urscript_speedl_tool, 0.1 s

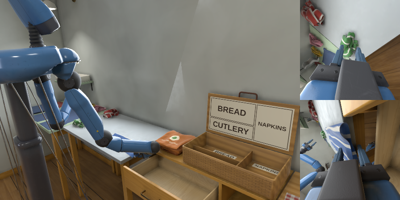R -135 749 1347, -52 50 69, 36 86 -36, 46. L -654 575 1821, 9 88 46, -42 45 -79, 39. Base. Camera 1547, -2 27 96, 100 7 0

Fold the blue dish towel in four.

speedl(in_tool([0.009, -0.008, -0.017, 0.07, -0.02, 0.04]), a=5) # right
rq_move(158) # right
speedl(in_tool([0.000, 0.000, 0.000, 0.00, 0.00, 0.00]), a=5) # left
rq_move(150) # left
set_base([0.000, 0.000, 0.00])
